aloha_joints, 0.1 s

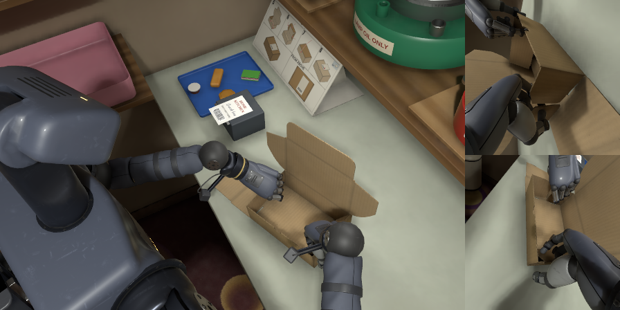R joints 19 34 -32 111 52 -79 -24, 435 -143 57, -6 -12 -99, 44 89 -14, 21, tips 12 28 126, 18 81 125, 6 46 64, -10 43 56, -21 42 51. L joints 13 25 -36 105 37 -50 -60, 508 75 29, 58 5 -81, -10 100 -1, 0, tips 16 -37 106, 19 -49 108, 7 -45 62, -10 -43 56, -22 -41 51. Torso joints 755. Base. Camera 42 -448 1064, 35 52 -78, 76 -65 -10
[0.220, 0.442, -0.621, 1.827, 0.639, -0.875, -1.054, 0.00, 0.016, -0.037, 0.106, 0.019, -0.049, 0.108, 0.007, -0.045, 0.062, -0.010, -0.043, 0.056, -0.022, -0.041, 0.051, 0.324, 0.594, -0.562, 1.933, 0.905, -1.379, -0.420, 0.22, 0.012, 0.028, 0.126, 0.018, 0.081, 0.125, 0.006, 0.046, 0.064, -0.010, 0.043, 0.056, -0.021, 0.042, 0.051, 0.755, 0.000, 0.000, 0.000]

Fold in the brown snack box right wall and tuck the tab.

[0.221, 0.440, -0.627, 1.798, 0.648, -0.862, -1.067, 0.00, 0.020, -0.056, 0.095, 0.023, -0.033, 0.095, 0.007, -0.045, 0.063, -0.010, -0.043, 0.056, -0.022, -0.041, 0.051, 0.279, 0.579, -0.542, 1.982, 0.798, -1.375, -0.255, 0.20, 0.012, 0.028, 0.126, 0.018, 0.078, 0.124, 0.006, 0.046, 0.064, -0.010, 0.043, 0.056, -0.021, 0.041, 0.052, 0.755, 0.000, 0.000, 0.000]
